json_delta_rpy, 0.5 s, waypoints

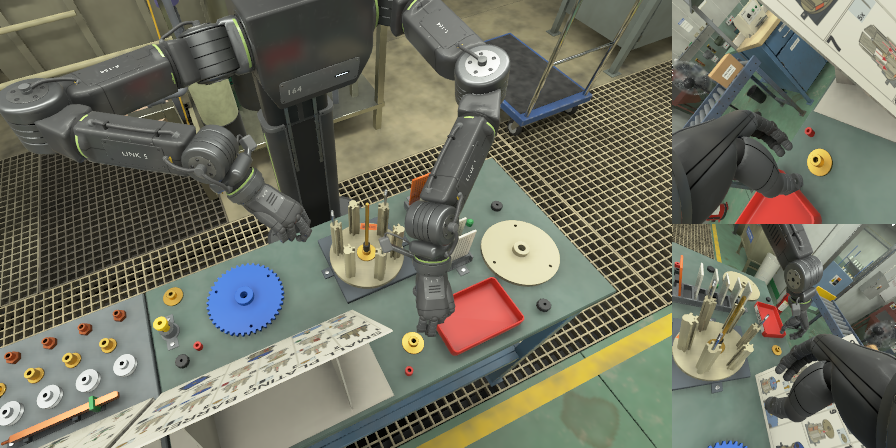R 429 -209 231, 0 1 -100, 76 65 1, 29, tips 12 19 104, 20 60 106, 5 60 105, -8 33 55, -18 33 50. L 642 -47 99, -2 1 -100, -92 39 2, 29, tips 12 -18 105, 19 -60 105, 5 -60 105, -8 -34 55, -18 -32 50. Base. Camera 837 -281 824, -53 21 -82, 44 90 -6

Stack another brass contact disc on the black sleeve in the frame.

{"right": {"position": {"x": -40.4, "y": -191.1, "z": -96.4}, "rotation": {"roll": -0.7, "pitch": 0.0, "yaw": -8.4}, "grip": 0.36, "thumb": {"thumb_x": 0.1, "thumb_y": -0.4, "thumb_z": 0.8}, "ring": {"ring_x": -0.1, "ring_y": 0.8, "ring_z": -0.7}, "little": {"little_x": 0.2, "little_y": 0.0, "little_z": 0.1}}, "left": {"position": {"x": 16.8, "y": -18.0, "z": -14.3}, "rotation": {"roll": -0.3, "pitch": -0.9, "yaw": 0.1}, "thumb": {"thumb_x": 0.1, "thumb_y": 0.1, "thumb_z": 0.0}, "little": {"little_x": 0.2, "little_y": 0.0, "little_z": 0.1}}, "base": {"forward": 0.1, "left": 0.2, "turn_left": 0.0}}
